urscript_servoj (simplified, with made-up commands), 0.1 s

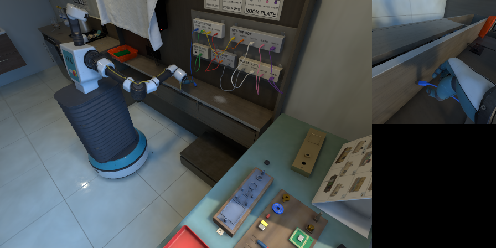R joints 12 70 93 96 -50 -129, 553 -518 795, 84 -22 -50, -2 91 -42, 17, tips 15 25 125, 15 70 126, 7 43 74, -10 40 66, -21 39 60. Torso joints 202. Base. Camera -488 -1435 1643, 52 51 -68, 65 -76 -7
servoj([0.2106, 1.2222, 1.6218, 1.6837, -0.8685, -2.2481])
rq_move(211)
set_thumb([0.015, 0.025, 0.125])
set_index([0.015, 0.070, 0.126])
set_middle([0.007, 0.043, 0.074])
set_ring([-0.010, 0.040, 0.066])
set_little([-0.021, 0.039, 0.060])
set_torso([0.202])
set_base([0.000, 0.000, 0.0000])

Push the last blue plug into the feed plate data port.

servoj([0.3370, 1.0814, 1.5295, 1.5721, -0.9818, -2.2932])
rq_move(212)
set_middle([0.006, 0.043, 0.074])
